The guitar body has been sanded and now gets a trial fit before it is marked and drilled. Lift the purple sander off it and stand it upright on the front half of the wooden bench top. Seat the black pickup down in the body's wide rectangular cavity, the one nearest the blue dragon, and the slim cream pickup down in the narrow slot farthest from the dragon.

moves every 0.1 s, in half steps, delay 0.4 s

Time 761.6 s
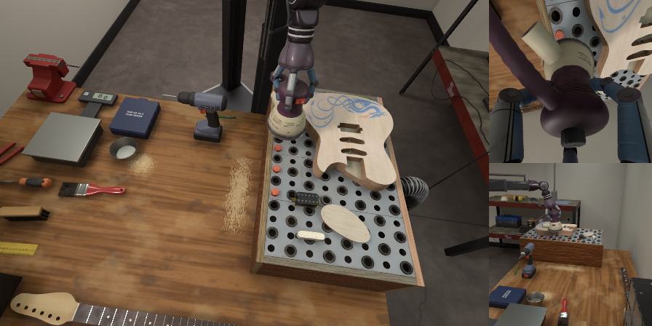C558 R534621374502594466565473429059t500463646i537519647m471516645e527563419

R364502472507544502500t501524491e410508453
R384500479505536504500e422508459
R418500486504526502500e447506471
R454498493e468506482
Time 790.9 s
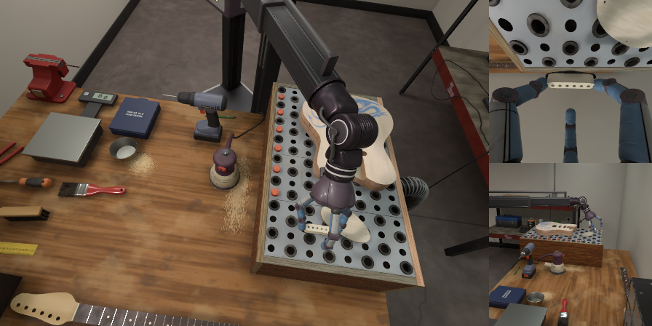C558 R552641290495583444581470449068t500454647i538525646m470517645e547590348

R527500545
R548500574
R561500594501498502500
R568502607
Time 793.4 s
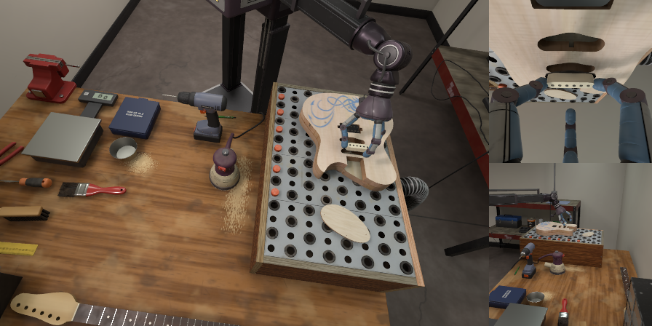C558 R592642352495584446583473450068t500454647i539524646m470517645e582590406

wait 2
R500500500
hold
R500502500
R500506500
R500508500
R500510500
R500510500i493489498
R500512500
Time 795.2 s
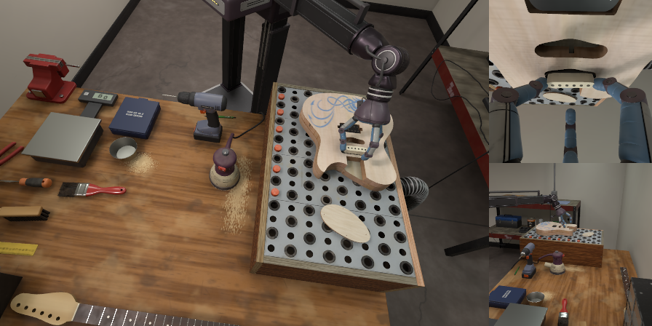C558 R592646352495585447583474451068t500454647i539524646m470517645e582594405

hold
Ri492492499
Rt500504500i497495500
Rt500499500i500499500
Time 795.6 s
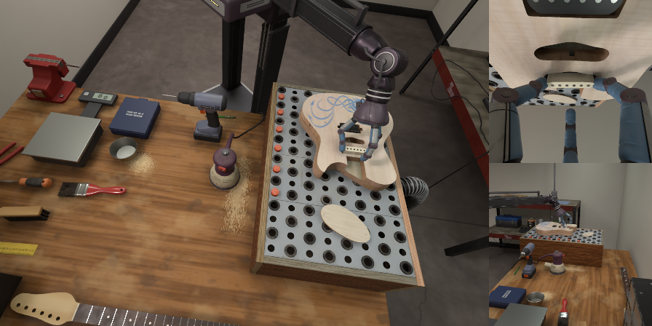C558 R592647352495585447583474451068t500454647i539524646m470517645e582595405

Ri501500500m499501500
Rt500498500i501500500m498501500
Rt500498500i502501500m497502500
Rt500496500i503501500m496502500
Rt500494500i505502500m491505501
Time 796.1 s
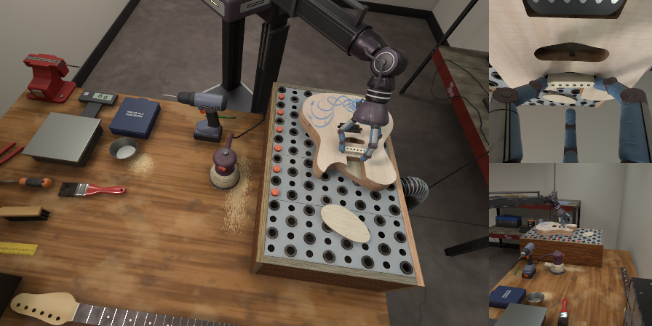C558 R592647352495585447583474451070t500453647i541525647m470517645e582595405

Rt500494500i506502500m490506501
Rt500494500i507502500m492505501
Rt500494500
Rt500494500i508503499m498501500
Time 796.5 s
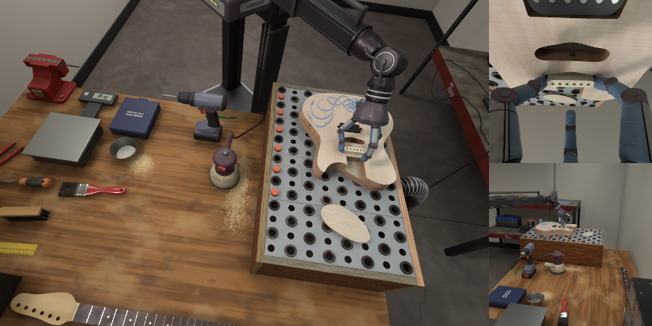C558 R592647352495585447583474451075t500451646i541525647m465520645e582595405

Rt500494500
Ri509503499m499500500
Rt500494500i509503500
hold
Rt500494501i508502501
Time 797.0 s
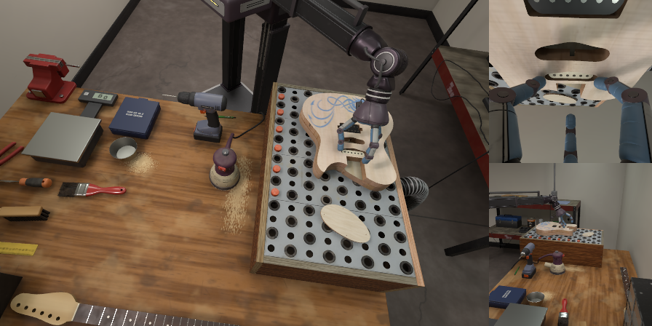C558 R592647352495585447583474451083t500449646i542525646m458525646e582595405

hold
R501496502t500493501
R502484499i508501501e500484503
R502466499t500500499i499498501m502499500e500466503
R500446500t500508499i491494500m507496500e499450506
R498428501t500511499i486493499m509495499e499440508
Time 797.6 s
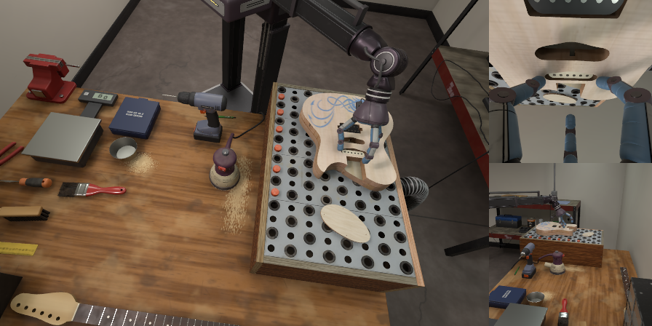C558 R592647352495584447583474451086t500449647i544527646m457525646e582595405

R498424501t500508500e499438511
R500422500t500498500i504503500m494503500e499438508
R500426500e499438506
R500428500e500438503
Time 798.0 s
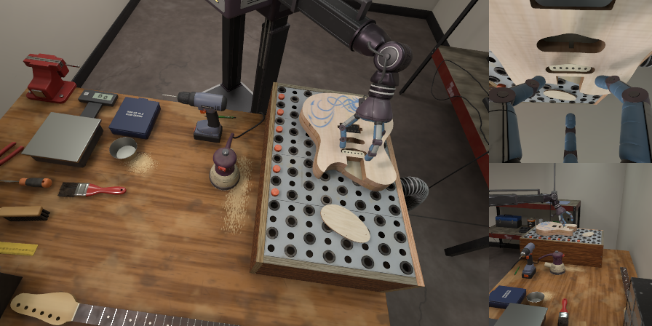C558 R592641352495584447583474451075t500452646i539523647m463522646e582589406

R500430500e498438501
R500440500i501500500e498438494
R500456500e498452494
hold
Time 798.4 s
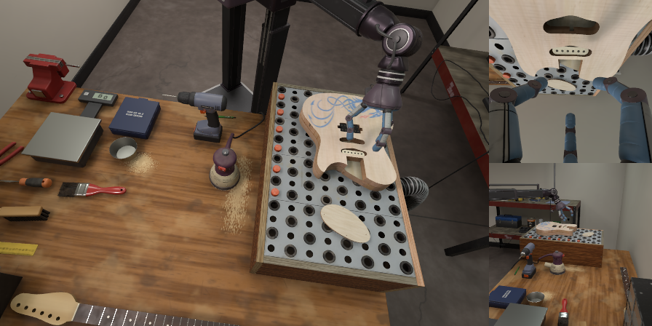C558 R592630352495583445583473451082t500451646i542525647m458524646e582579406

hold
R500498500
hold
hold
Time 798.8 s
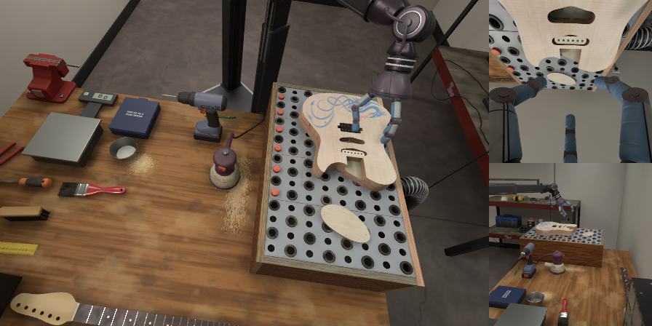C558 R592623352495584447583474451083t500451646i543525647m457525646e582571406

hold
hold
hold
hold
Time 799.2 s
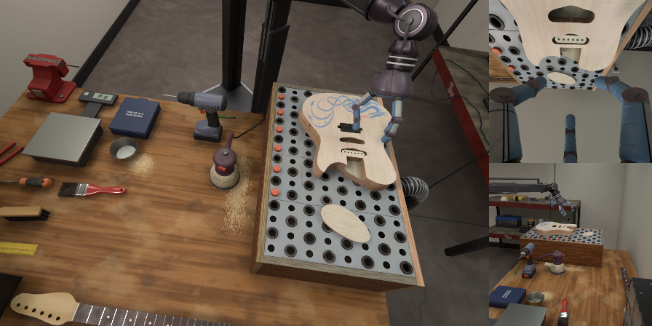C558 R592622352495584447583474451083t500451646i543525647m457525646e582570405

hold
hold
hold
hold
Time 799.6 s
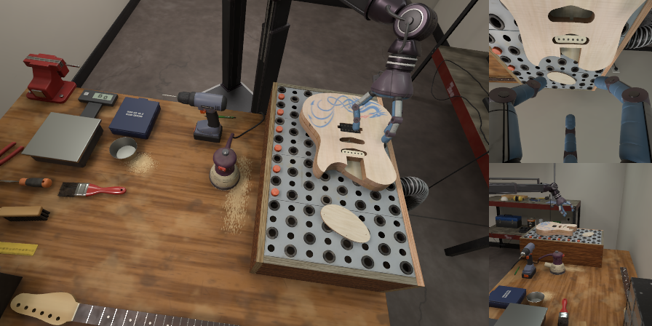C558 R592622352495584447583474451083t500451646i543525647m457525646e582570405

hold
hold
hold
hold
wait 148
done
